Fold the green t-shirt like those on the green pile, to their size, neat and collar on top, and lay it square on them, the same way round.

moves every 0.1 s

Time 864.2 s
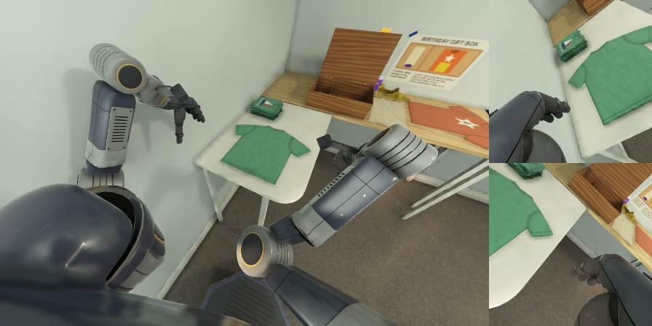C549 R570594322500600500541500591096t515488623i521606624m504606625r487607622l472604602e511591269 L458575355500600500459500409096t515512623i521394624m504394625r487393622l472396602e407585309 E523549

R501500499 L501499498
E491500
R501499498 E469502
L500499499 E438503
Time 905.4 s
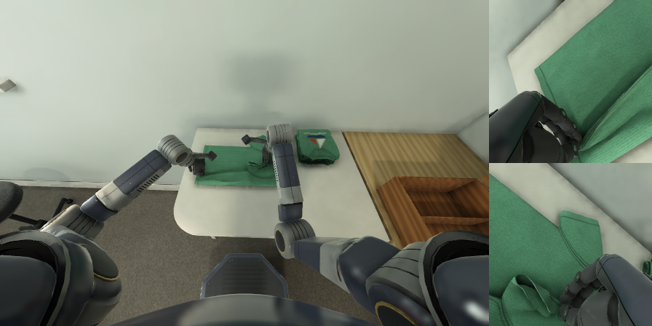C554 R524641354498597476507524597000t515543623i521555625m504553624r487550622l473552610e535619273 L454642341498597476493476403000t515454621i521446625m504443624r488448622l473445609e396598275 E500554

R501499491 L501500496
R500500491 L501500495e498498500
R500502491 L500500495
R500503491 L500500496
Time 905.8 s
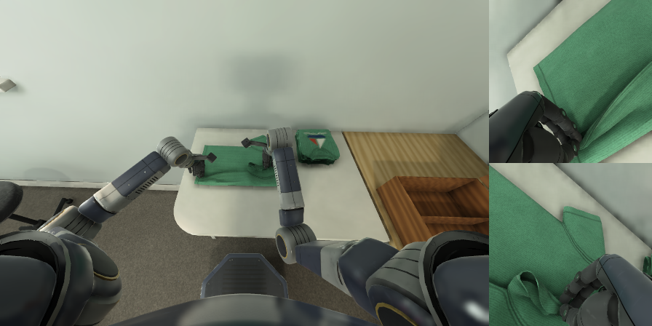C554 R524641350498597476507524597000t515543623i521555625m504553624r487550622l473552610e536621270 L454642340498597476493476403000t515454621i521446625m504443624r488448622l473445609e395598274 E500554

R500503492 L501500497
R500502495
hold
R501500499
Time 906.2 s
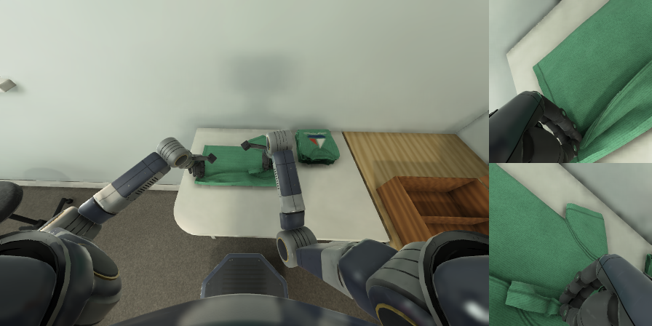C554 R524642349498597476507524597000t515543623i521555625m504553624r487550622l473552610e536622268 L454643340498597476493476403000t515454621i521446625m504443624r488448622l473445609e395598274 E500554

L500499499
hold
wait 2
R501488497502500500500 L501495497502500500500
R500477494504500500500 L501491494504500500500
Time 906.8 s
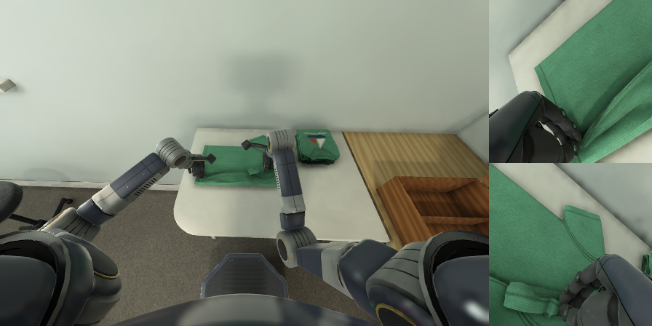C555 R524638348498598478507522597000t515543623i521555625m504553624r487550622l473552610e536622268 L454641339498598478493478403000t515454621i521446625m504443624r488448622l473445609e395598273 E500554

R499471487505500500500 L500490491505500499500t502492497
R499469480506500499500 L499491489506500499500
R499471473507500499500 L500493488507500500500
R499475468506500500500 L500495487507500500500
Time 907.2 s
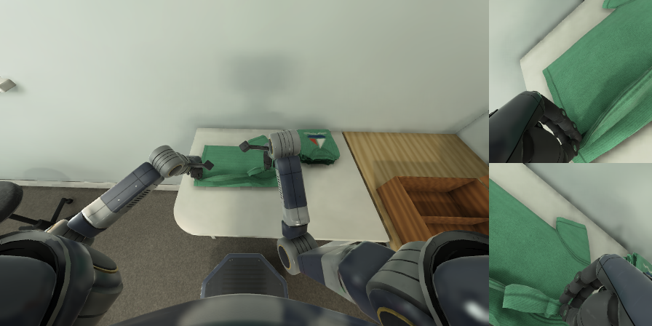C554 R523626339499599488507512599000t515543623i521555625m504553624r487550622l473552610e537623265 L454638335499599488493488401000t515454621i521446625m504443624r488448622l473445609e393600266 E500554

R500481465506500500500 L500497486506500500500l500501500
R499486464506500500500 L500498485506500500500
R499493466506500500500 L500500486507500500500
R499499470506500499500 L500501487506500500500
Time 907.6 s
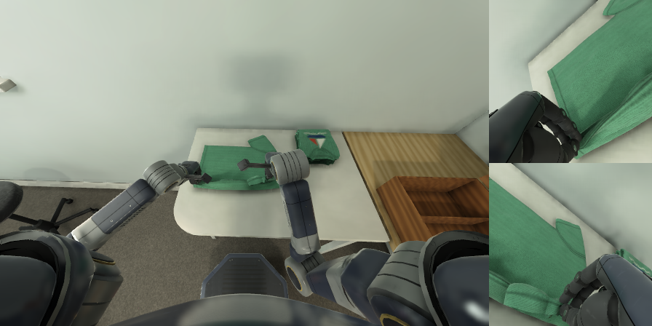C554 R522621325500600498507502600000t515543623i521555625m504553624r487550622l473552610e542626254 L453638329500600498493498400000t515454621i521446625m504443624r488448622l473446609e392603256 E500554

R499503477 L501501490503500500500
R500504485 L501501494501500499500i499507497
R501503497 L501501500
R501501507 L501500503
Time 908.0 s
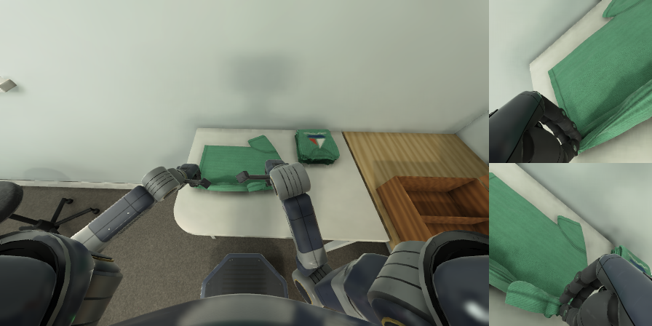C554 R522622321501600500507500600000t515543623i521555625m504553624r487550622l473552610e546628248 L453638328500600500493500400000t515454621i521446625m504443624r488448622l473446609e392603252 E500554

R501501516498500501500 L501499506498500501500
R502504521496500501500 L500499508496500501500
R502507524495500500500 L501501509495500500500
R502511525494500500500 L501502509494500500500
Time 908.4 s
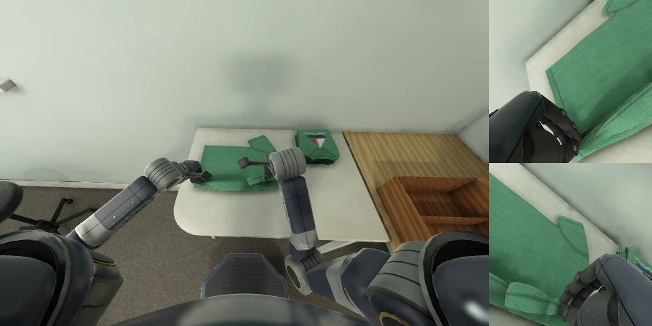C554 R523625330500600493507507600000t515543623i521555625m504553624r487550622l473552610e542626255 L454639332500600493493493400000t515454621i521446625m504443624r488448622l473446609e393603258 E500554

R502513524494500501500 L501502509494500501500
R502514523494500501500 L501502508494500501500
R502516522494500500500 L501503507493500500500
R502517520494500500500 L501503507493500500500
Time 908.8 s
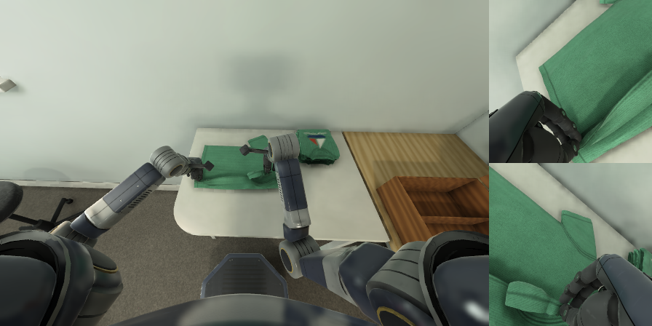C554 R523632340499598483507517598000t515543623i521555625m504553624r487550622l473552610e538624263 L454640335499598483493483402000t515454621i521446625m504443624r488448622l473446609e394601266 E500554

R502516518495500501500 L501503506495500501500
R502515515496500501500 L501503505496500501500
R502509508498500500500 L501502503
hold
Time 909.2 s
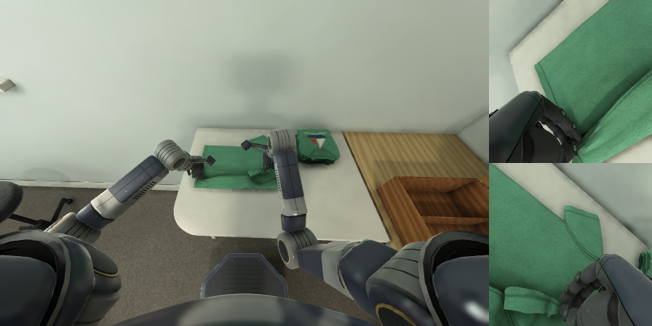C555 R524637345498597477506523597000t515543623i521555625m504553624r487550622l473552610e537622267 L454641337498597478493478403000t515454622i521446625m504443624r488448622l473446609e395600270 E500554

L501499498
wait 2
R500500499
hold
R501500499
R502501501 L501500500
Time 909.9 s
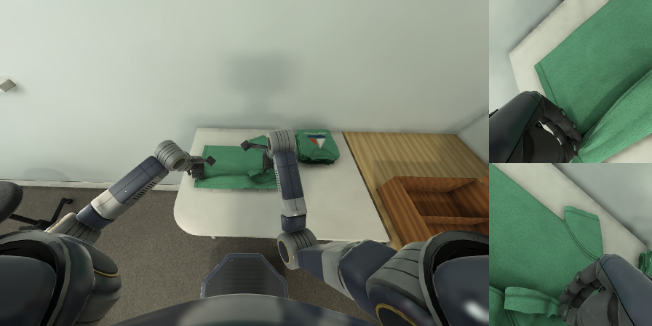C554 R524637345499597478507522597000t515543623i521555625m504553624r487550622l473552610e537622267 L454641337498598478493478403000t515454622i521446625m504443624r488448622l473446609e395600271 E500554

R502503503 L501500502499500500500
R503505504 L501501503
R503506505499500500500 L500501504
R503506505 L500501504
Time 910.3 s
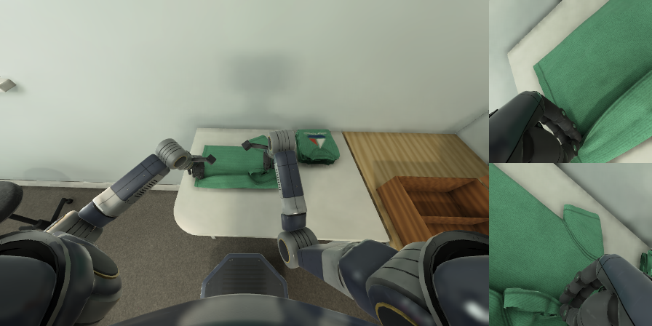C554 R525639347499597477507523597000t515543623i521555625m504553624r487550622l473552610e537622268 L454642338498597477493477403000t515454622i521446625m504443624r488448622l473446609e396600272 E500554

R504506505 L501501503500500500500e500496505
R504505504 L501501503499500500500
R502504503 L501501502
R501502501t502512495
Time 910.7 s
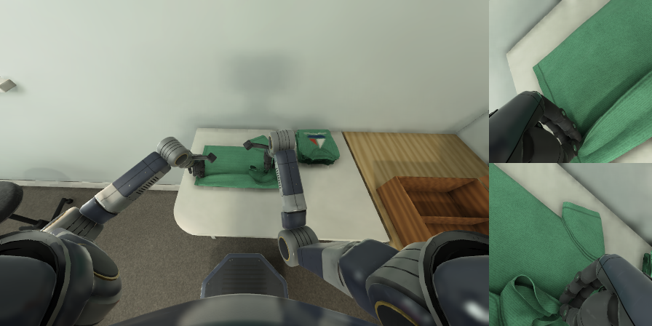C554 R526642350499597476507524597000t515543623i521555625m504553624r487550622l473552610e537622269 L454643340498597476493476403000t515454622i521446625m504443624r488448622l473446609e396599274 E500554

hold
R501499499500500500500
hold
hold
hold
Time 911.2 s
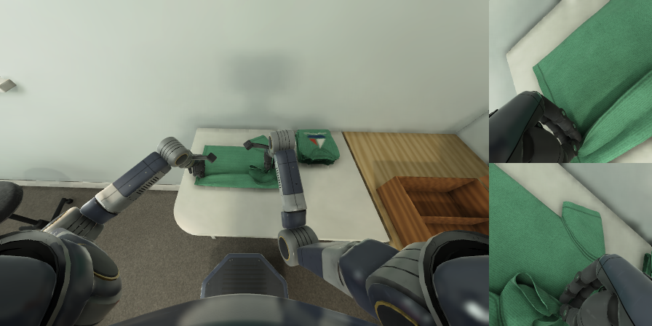C554 R526642350499597476507524597000t515543623i521555625m504553624r487550622l473552610e538622269 L454643340498597476493476403000t515454622i521446625m504443624r488448622l473446609e396599274 E500554

R500499500502500500500t502511496i499491497 L500500500502500500500t502493497i499506498l500499500
R500499501503500500500t501504498i499496498m500501499r500504500l499504500 L500499501504500500500t501500500i500502499m500501500r500497500l500496500
R501499501504500500500t500495501i500502500m500505501r500508500l499507500 L501499501504500500500t500508502i500497500m500499500r500493500l500493500
R501500501504500500500t500491502i500504500m500506501r500508500l500506500 L501499501504500500500t500513503i500493501m500496501r500491500l500493500
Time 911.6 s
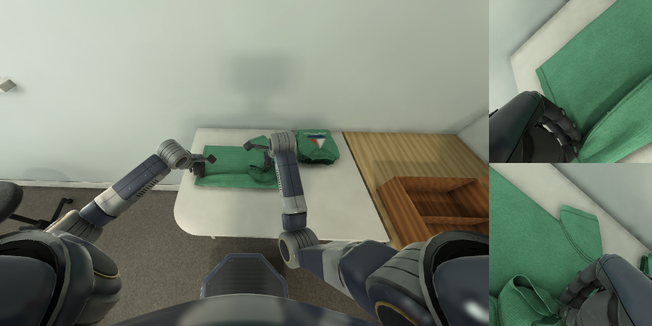C554 R526642351499598481507519598000t515541623i521556625m504556625r487555622l472556610e538622267 L454643341499598481493481402000t515457622i521444625m504442624r488444621l473441609e396600272 E500554

R501500501504500500500t500488502i500507500m500507501r500509500l500508500 L501499501504500500500t500514503i500493501m500495501r500492500l500493500
R501499501504500500500t500492501i500505500l500506500 L501499501504500500500
R501499501504500500500t500494500i500506500m500505500r500507500l500507500 L501499501504500500500t500506500i500496500m500496500r500496500l500495500
R500499501504500500500i500503500r500504500l500505500 L501499501504500500500m500498500
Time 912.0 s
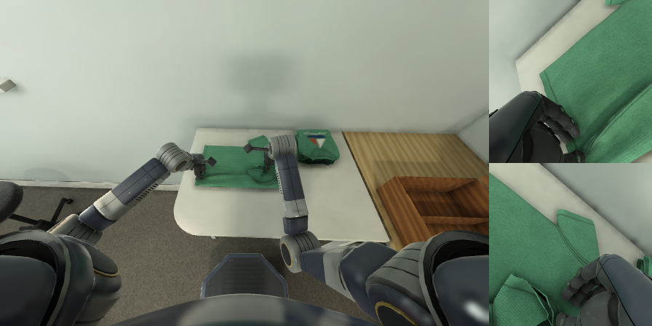C554 R526642352499599486507514599016t515531624i521562625m504562625r487562622l472563610e539623265 L454643342499599486493486401016t515469625i521438626m504437625r488437622l473436609e396601270 E500554

R500499501504500500500t500495500i500505500m500505500r500505500l500506500 L501499501504500499500t500504500i500495500m500496500r500495500l500495500
R501499501504500500500 L500499500504500500500i500497500r500497500l500497500
R501500501504500500500t500495500i500505500m500505500r500505500l500505500 L500499500504500500500t500505500i500495500m500495500r500495500l500495500
R501500500504500500500 L501499501504500500500i500497500r500497500l500497500
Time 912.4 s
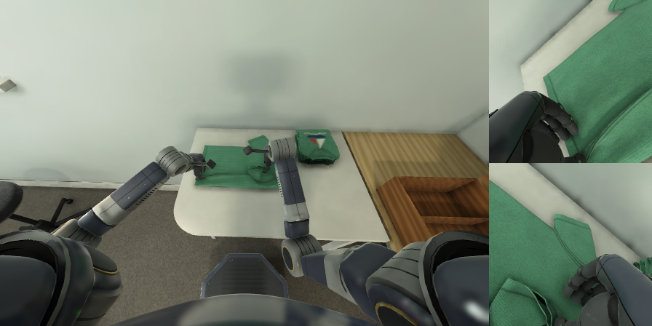C554 R526642353499600493507507600027t515526624i521568625m504568625r487568622l472570610e540624263 L454643343499600493493493401026t515474624i521432625m504432625r488432622l472430609e396602267 E500554

R501499501504500499500t500495500i500505500m500505500r500505500l500505500 L501499501504500500500t500505500i500495500m500495500r500495500l500495500
R501499501504500499500 L501499501504500500500i500497500m500497500r500497500l500497500
R501499501504500500500t500495500i500505500m500505500r500505500l500505500 L500500501504500500500t500505500i500495500m500495500r500495500l500495500
R501499501504500500500i500503500 L500500500504500500500
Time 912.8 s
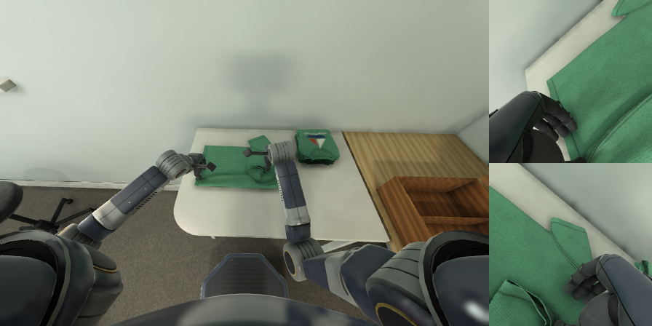C554 R526642354500600499507501600037t515521624i521573625m504573625r487574622l472575610e541625261 L454643344500600499493499400036t514479624i521427626m504427625r488427622l472425609e396604265 E500554

R500499500 L501499500
R500500499
hold
hold
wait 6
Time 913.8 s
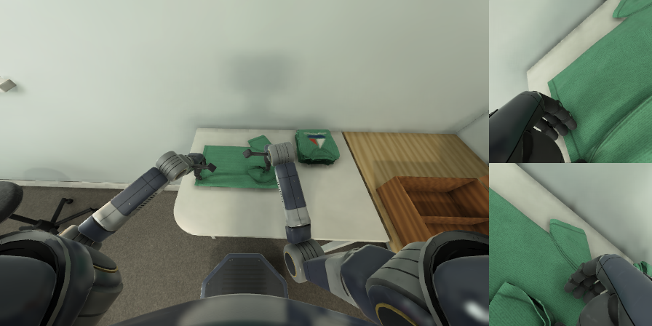C554 R526642354500600500507500600039t515520624i521574625m504575625r487575622l472577610e541625260 L455643344500600500493500400039t514480624i521426626m504426625r488425622l472423609e396604264 E500554

R501500503501500500500 L500499502501500500500
R500500507502500500500 L500499505502500500500
R500499509 L501500506
R501499509502500500500 L501500506502500499500
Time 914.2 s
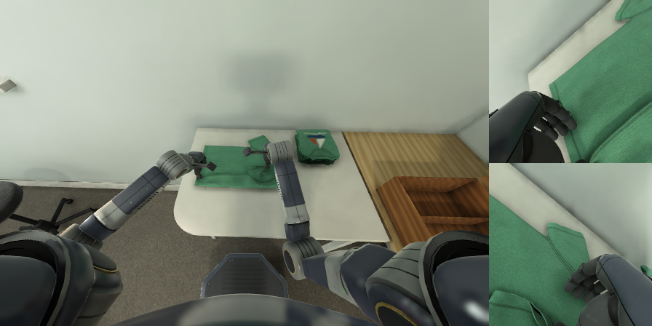C554 R526642358501600502506498600040t515520624i521574625m504575625r487575622l472577610e541625262 L455643347500600502493502400039t514480624i521426626m504426625r488425622l472423609e396604265 E500554

R501500509 L500499506
R500500508502501500500 L500499505502500500500
R500500508502501500500 L501500506
R500499509502500500500 L501500506502500500500e500498505
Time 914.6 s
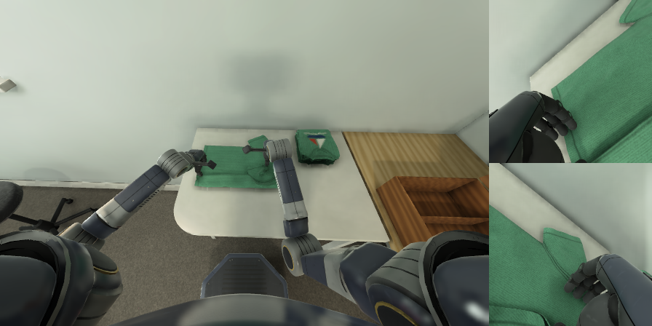C554 R526642362501600504507496600040t515520624i521574625m504575625r487575622l472577610e540624264 L455643350500600504493504400039t514480624i521426626m504426625r488425622l472423609e397604266 E500554

R500499509502499500500 L501499506502500500500e500498504
R500500508502500500500 L501500505502500500500e501499503
R500500508502500501500 L501500505502500500500
R501500508502500500500e495498504 L500499505502500500500
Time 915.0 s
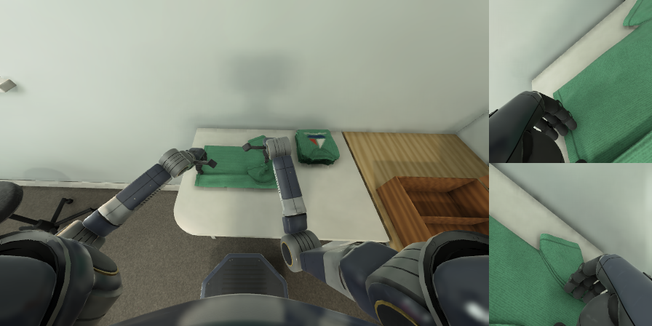C554 R526643366501600507507493600040t515520624i521574625m504575625r487575622l472577610e539623266 L455643353501600507493507401039t514480624i521426626m504426625r488425622l472423609e397604267 E500554

R501499509502500500500 L500499506502500500500
R500499508502500500500 L501499506502500500500
R501499509502500500500 L501499506502500500500
R500499509502500500500 L501499506
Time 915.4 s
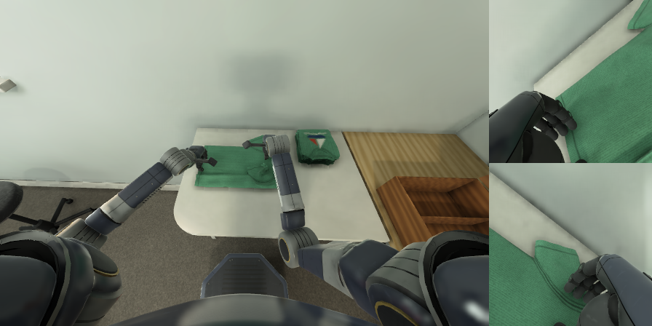C554 R526642370501600509507491599040t515520624i521574625m504575625r487575622l472577610e538622268 L455643356501600510493510401039t514480624i521426626m504426625r488425622l472423609e398604268 E500554

R500496508501500500500 L501496506
R500492507 L501493507
R500489509499500500500 L501490509499500500500
R500488511498500500500 L501488511498500500500
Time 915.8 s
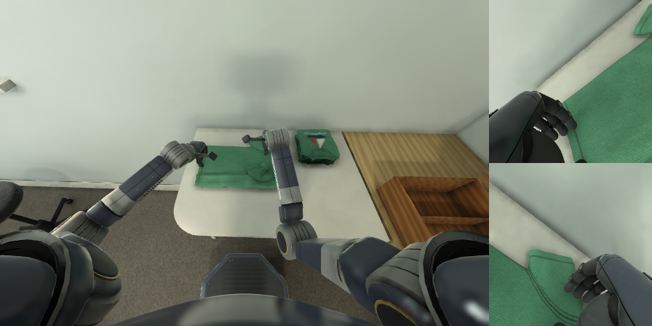C554 R526640374501600509507491599040t515520624i521574625m504575625r487575622l472577610e536620272 L455640359501600509493509401039t514480624i521426626m504426625r488425622l472423609e398602272 E500554

R500487511498500500500 L502488511498500500500
R501487511498500500500 L502488511498500500500
R500488509498500500500 L502489509
R500490507 L501492507499500501500
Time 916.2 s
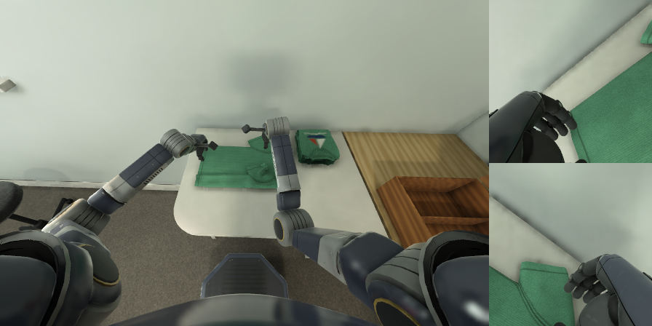C555 R526634380501600506507494600040t515520624i521574625m504575625r487575622l472577610e534616279 L456635365501600506493506400039t514480624i521426626m504426625r488425622l472423609e399598279 E500554

R501494504 L501495504
R501498500
R500499499500500501500
R500499499
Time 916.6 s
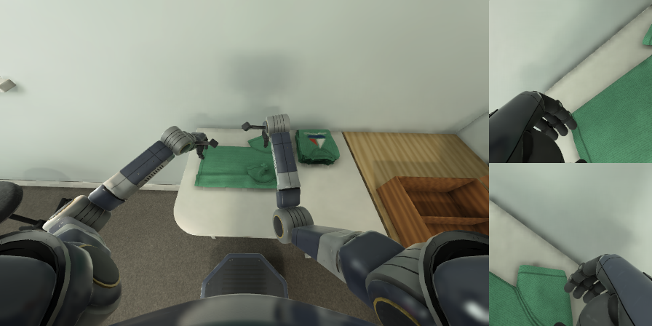C554 R525633380500600505507495600040t515520624i521574625m504575625r487575622l472577610e534615281 L456634365500600506493505400039t514480624i521426626m504426625r488425622l472423609e399597280 E500554

hold
R501500498
R501502492501500500500
R501504484502500500500
R501506478503500500500
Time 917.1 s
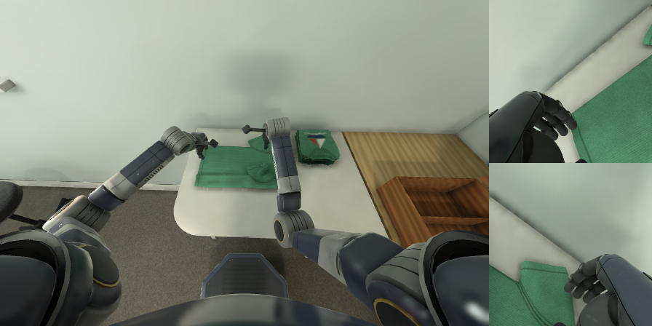C555 R526634378500600506507494600040t515520624i521574625m504575625r487575622l472577610e535617277 L456635365500600506493505400039t514480624i521426626m504426625r488425622l472423609e399597280 E500554

R501507475503500500500
R501508474503500499500
R501508475503500499500
R500507478503500500500
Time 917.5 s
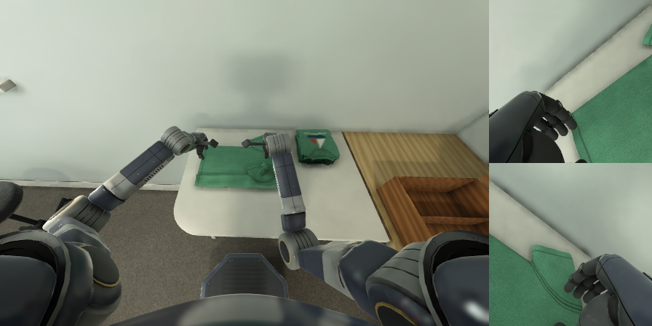C554 R526638367501599512507488599040t515520624i521574625m504575625r487575622l472577610e538623265 L456635365500600506493506400039t514480624i521426626m504426625r488425622l472423609e399597281 E500554

R500506482 L500499499
R501507489501500500500
R501509496
R500509499
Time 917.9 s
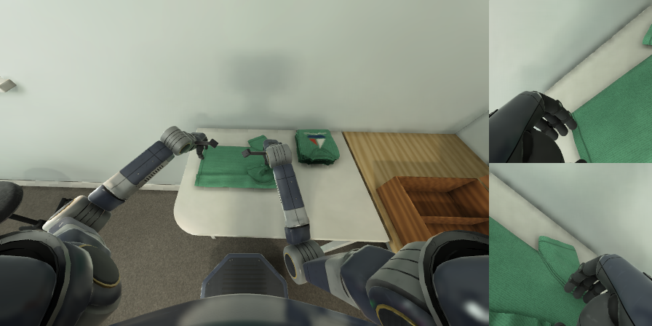C554 R526641362501599514507486599040t515520624i521574625m504575625r487575622l472577610e541625259 L456634366500600506493506400039t514480624i521426626m504426625r488425622l472423609e399597281 E500554

R500508500
R501505502
R501501503
R500499504
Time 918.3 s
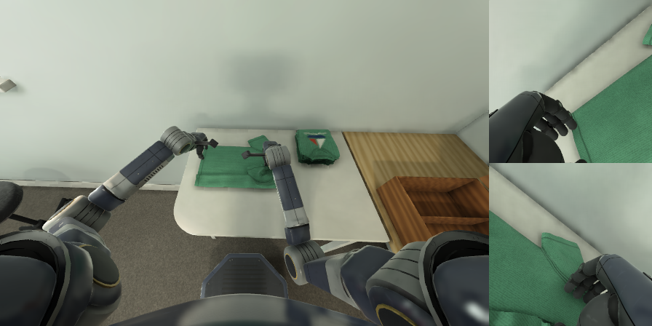C554 R525643363501599514507486599040t515520624i521574625m504575625r487575622l472577610e541625259 L456634366500600506493506400039t514480624i521426626m504426625r488425622l472423609e399597280 E500554

R500499505
R500500506
R500499506
R500499505
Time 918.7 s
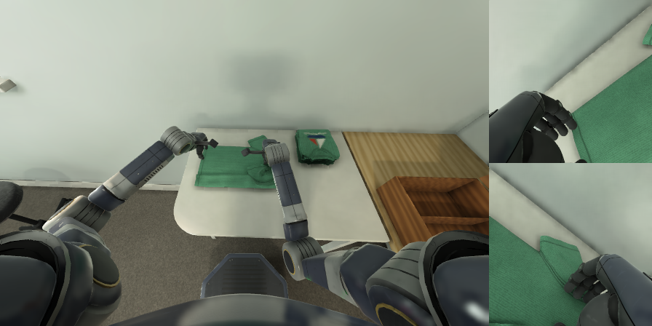C554 R525643366501599514507486599040t515520624i521574625m504575625r487575622l472577610e540625262 L456634365500600506493506400039t514480624i521426626m504426625r488425622l472423609e399597280 E500554

R500499504
R501495503
R501490503
R501489503
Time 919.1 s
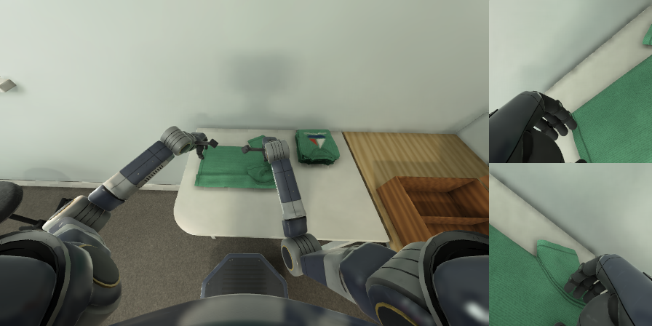C554 R525642368501599514507486599040t515520624i521574625m504575625r487575622l472577610e539624264 L456634365500600506493506400039t514480624i521426626m504426625r488425622l472423609e399597280 E500554

R501490502
R500493500
hold
hold
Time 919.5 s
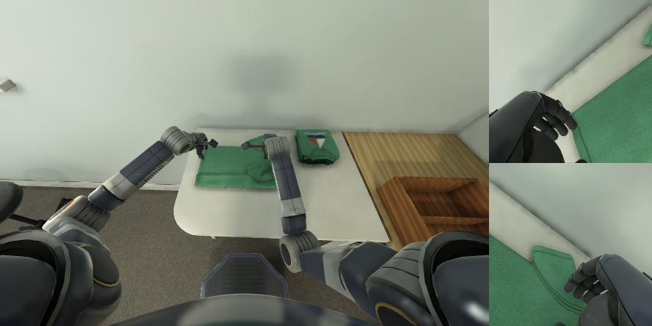C554 R525639368501599514507486599040t515520624i521574625m504575625r487575622l472577610e539623265 L456634365500600506493506400039t514480624i521426626m504426625r488425622l472423609e399597280 E500554

R501500499
R501500500i500499500m500499500r500499500 Lm500501500r500501500
R501499505 L501501503
R501497511499500500500t500501500i499500500m501500500l501499500 L501502506t501499500i500501500l500501500
R501496515498500500500t501506500i500498500m500499500r500499500 L501503509
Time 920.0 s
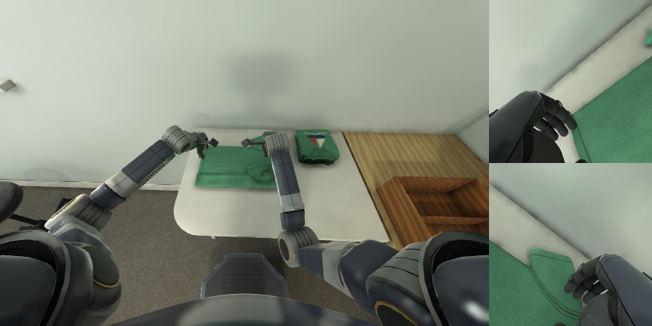C554 R525638371501599513507487599039t515520624i521574625m504574625r487574622l472577610e538622268 L456635367500600505493505400039t515480624i521426626m504427625r488426622l472424609e399597281 E500554

R501496518498500501500t500502500i500499500r500499500l500498500 L501504511r500501500e503495509
R501497520498500501500t500504500i500497500m500498500 L501505511499500500500t500495499i500503499m500502499l500501500
R501498521498500500500t500499500i500501500m500501500r500499500 L501505512t500499500i500501500m501500500r500502500l500501500
R500500522498500500500i500499500m500499500r500499500 L502505513t500495500i500503500m500501500r500501500l500501500
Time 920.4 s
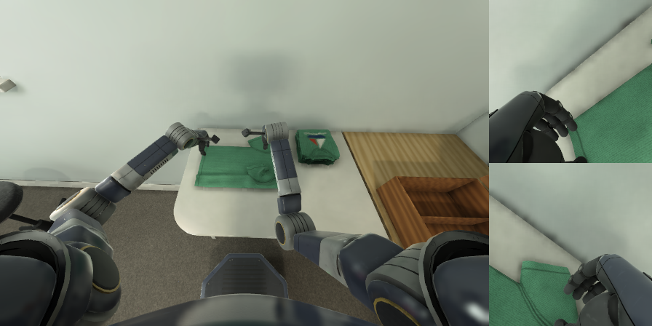C554 R526638381501600509507491599034t515523624i521572625m504573625r487573622l472575610e535617277 L456638373500600504493504400034t515477624i521428625m504427625r488427622l472425609e401595285 E500554

R501501523498500500500t500499500r500498500l500499500 L501505513t500500501i500501500m500501500r500501500l500502500
R501503522m500498500 L501505513t500496500i500502500l500501500
R501505521499500500500i500501500m500501500l500498500 L502505512t500501500i501500500m500499500r500501500l500502500
R500506520498500500500t500504500i500498500m500499500 L502504511i500500501m500501500l500501500
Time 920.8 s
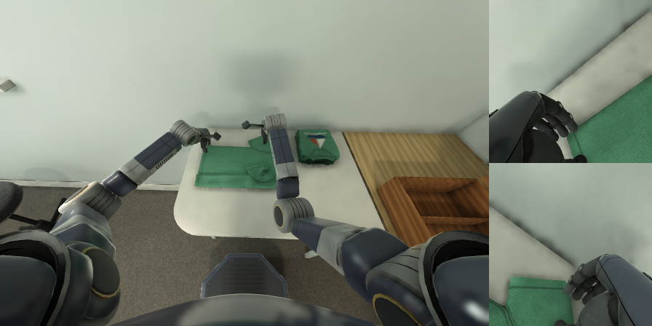C555 R526640391501600506507494600034t515523624i521572625m504572625r487571622l472573610e535611286 L457641379500600504493504400031t515475624i521430625m504428625r488428622l472427609e404595289 E500554

R500505518t500501500m500498500r500499500 L501504510500499500500t500501500i500499500m500499500r500502500
R501505515499500500500t500504500m500498500 L500503509i500501500m500502500r500501500l500501500
R501505512t500499500m500498500 L501502507500500500500
R501502507 L501501503i500501500
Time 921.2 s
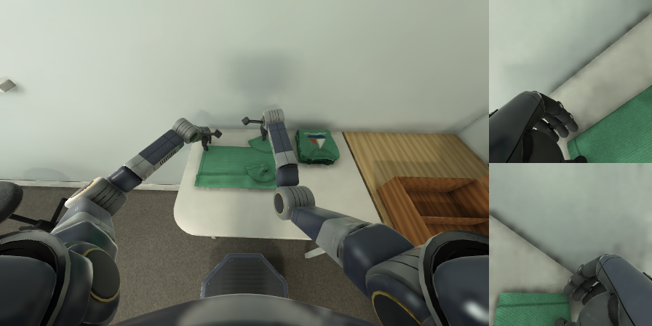C555 R526642398501600504507496600030t515525624i521569625m504570625r487571622l472573610e535605293 L457642383500600504493504400031t515476624i521430625m504429625r488430622l472428609e407594291 E500554

L501500500
hold
hold
R500501499499500501500 L501501499
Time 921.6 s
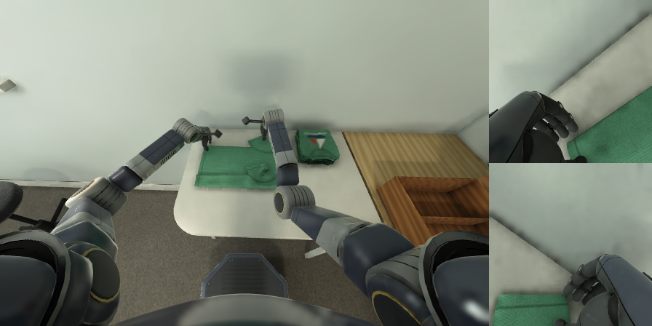C555 R526642398501600504507496600031t515524624i521569625m504570625r487571622l472573610e535605293 L457642383500600504493504400031t515476624i521430625m504430625r488430622l472428609e407594292 E500554

R501503499 L501503499
R501504499499500500500 L501504499
R501505498 L501504498
R501504499499500500500 L500504498
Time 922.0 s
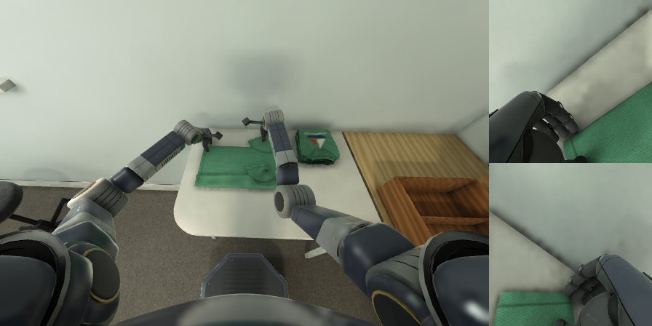C555 R526645398500600502507498600031t515524624i521569625m504570625r487571622l472573610e535604294 L457645383500600504493504400031t515476624i521430625m504430625r488430622l472428609e407595291 E500554

R501505499 L500504499e500498502
R500504499499500500500 L501504499
R500504498 L501503499
R501502498499500500500
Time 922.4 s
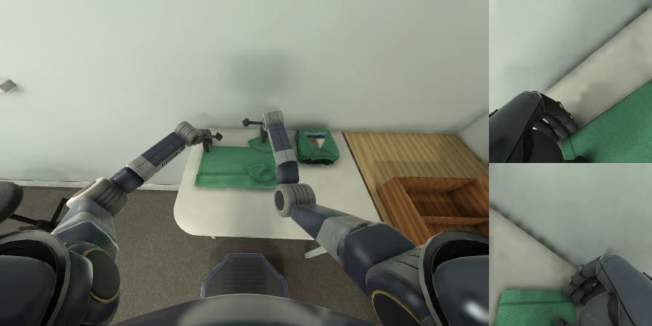C554 R526646398500600501507499600030t515524624i521569625m504570625r487571622l472573610e535604295 L457646383500600504493504400031t515476624i521430625m504430625r488430622l472428609e407594292 E500554

hold
Ri500501500
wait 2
R500501498500500500500t500502500i500499500r500494500l501494500 L500502498t500499500i500501500r500505500l500505500
R500501497501500500500t501509498i500496499m500498499 L500502497501500500500t501494499i500504499m500501500r500506500
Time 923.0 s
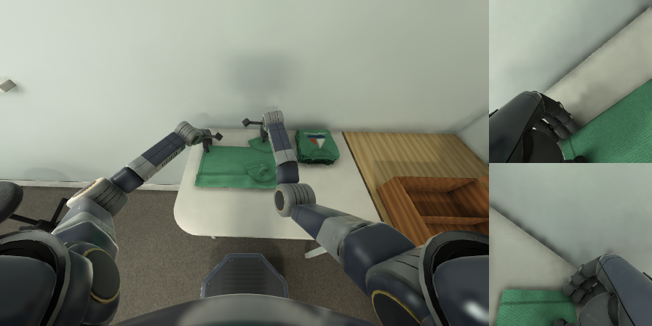C554 R526646398500600501507499600029t515525624i521569625m504570625r487568622l472570610e535604295 L457646383500600504493504400030t515475624i521431625m504430625r488432622l472430609e407594292 E500554

R500501496t501515497i500493499m500496499 L500502496t500499500i500501500m500500501r500505500
R500501496502500500500t501515496i500492498m500495499 L500502496501500500500t501495499i500503499m500501500l500502500
R500501496t501511497i500494499r500498500l500498500 L501502497t500500501i500502500m500503500r500499500l501500500
R501500497501500500500t501507498i500495499m500496499r500497500l500497500 L501502496501500500500t500499500i500501500m500502500r500501500l500502500
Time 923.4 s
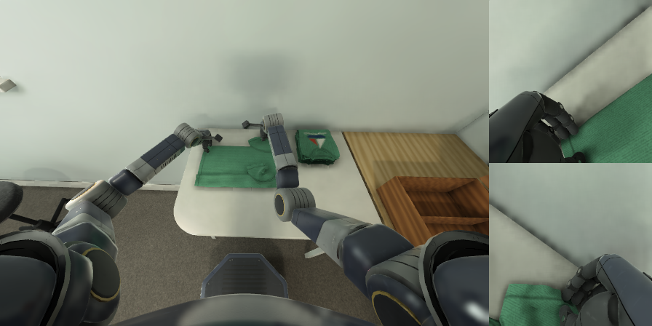C554 R526646397500600503507497600008t516540621i521562623m504565624r487564622l473567610e535606292 L457646382500600505493505400024t515472623i521434625m504431625r488435622l472433609e407595291 E500554

R501500497501500500500m500497500 L500502496t501492498i500504499m500503499r500502500
R500500496502500500500t500503500i500497500m500497500r500497500l500497500 L500502496501500500500t502486496i500508498m500504498r500503500l500503500
R500500496502500500500i500497500m500497500r500497500l500497500 L500501496502500500500t501487496
R501499497502500500500t500503500i500497500 L501500496t501491498m500503500r500502500
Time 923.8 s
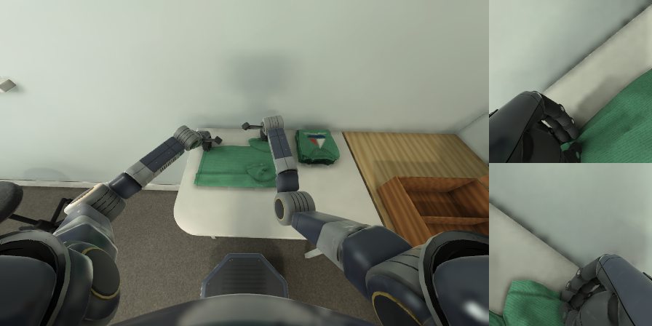C555 R526646396500600505507495600002t517543620i521559623m504561624r487561622l473563610e535608290 L457646381500600507493507400007t516460621i521441623m504435624r488437622l472436609e406597288 E500554

R501500497t500504499i500496499m500497500r500497500l500497500 L501500497501500500500i499503500m500502500r500502500l500502500
R500500497501500500500 L501500497t500497500m500503500r500502500l500502500
R500500497t500504499i500495499m500497500r500497500l500497500 Li500504500m500503500r500502500l500503500
Rt500503499 Lt500496499i500504499m500503500r500503500l500503500
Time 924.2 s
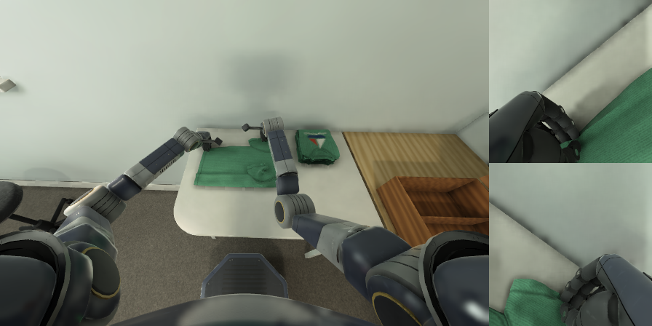C554 R526646395500600507507493600000t517544621i521558624m504558624r487557622l473559610e535609289 L457646380501600508493508401001t516457621i521442624m504439624r488440622l472438609e406597288 E500554

Rt500502500i499496499m500499500 Lt500495499i500505499m500503500r500503500l500503500
Rt499499501i499497500r500498500l500498500 Lr500503500
R501500499 Li500505499m500502500l500502500
Rt500505498i500494499m500498500 L500500499t500494498i500506498m500502500r500502500l500502500
Rt501508497i500494498m500497500r500499500l500499500 Lt500493498i500507498m500502500r500502500
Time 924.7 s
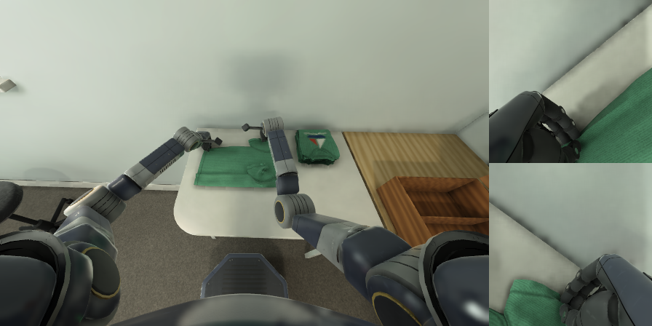C554 R526646395500600507507493600000t516542622i520557625m504557624r487555622l472557610e535609289 L457646380501600508493508401000t516457621i521442624m504441624r488443622l472442609e406597288 E500554

Rt501509497i500493498r500499500l500499500 Lm500502499l500502500
Rl500498500 Lt500493497m500502499
Rt501509496m500498499r500498500 Lt500492497i499508498m500503500r500501500
Rt501510496i500492497 Lr500501500l500501500
Rm500498499
Lt501491496i500509497m500502499r500502500l500502500
